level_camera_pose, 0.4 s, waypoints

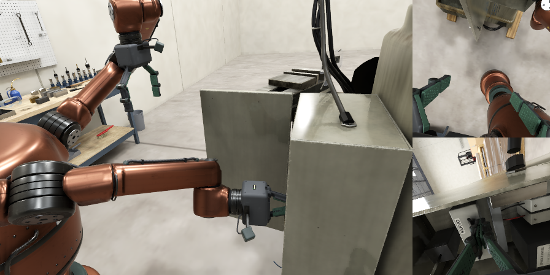R 228 411 430, 98 0 -19, 0 100 0, 0. L -221 229 752, 0 100 0, -38 0 -92, 138. Camera 1431, -4 44 90, 100 9 0
R557603357598500481500600500000 L445557438500600500462500408138

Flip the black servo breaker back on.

R558599357598500480500600500000
